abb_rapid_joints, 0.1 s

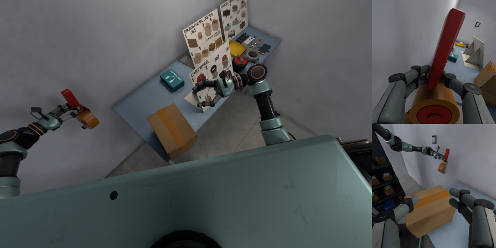R joints 9 26 106 96 -91 24, 445 -130 359, 0 94 -34, 100 0 0, 61, tips 0 -40 146, 12 38 146, -12 38 147. L joints 4 50 65 130 -56 4, 569 467 263, 75 -60 -29, -58 -80 15, 17, tips 0 17 145, 12 -14 145, -12 -20 146. Torso joints 894. Base. Camera 113 -10 814, 42 -8 -90, -19 -98 0
T_ROB_R: MoveAbsJ [8.5,25.8,106.1,96.4,-91.0,24.0], vmax, fine, tool0;
T_ROB_R: g_MoveTo 60.5;
T_ROB_R: Set_thumb [0.0,-39.6,145.7];
T_ROB_R: Set_index [11.5,38.0,146.5];
T_ROB_R: Set_middle [-11.5,38.0,146.9];
T_ROB_L: MoveAbsJ [3.8,49.7,64.6,129.5,-56.3,4.4], vmax, fine, tool0;
T_ROB_L: g_MoveTo 17.3;
T_ROB_L: Set_thumb [0.0,17.4,145.2];
T_ROB_L: Set_index [11.5,-14.4,145.4];
T_ROB_L: Set_middle [-11.5,-19.6,145.7];
Set_torso [894.2];
Set_base [0.0,0.0,0.0];

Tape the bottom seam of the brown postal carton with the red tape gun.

T_ROB_R: MoveAbsJ [8.5,25.7,105.7,96.6,-91.0,23.8], vmax, fine, tool0;
T_ROB_R: g_MoveTo 60.4;
T_ROB_R: Set_thumb [0.0,-39.4,145.6];
T_ROB_R: Set_index [11.5,37.6,146.6];
T_ROB_R: Set_middle [-11.5,37.9,147.0];
T_ROB_L: MoveAbsJ [3.3,49.9,65.5,129.4,-55.5,5.1], vmax, fine, tool0;
T_ROB_L: g_MoveTo 2.3;
T_ROB_L: Set_thumb [0.0,-2.6,136.2];
T_ROB_L: Set_index [11.5,-4.2,142.0];
T_ROB_L: Set_middle [-11.5,4.3,134.8];
Set_base [0.0,0.1,0.0];
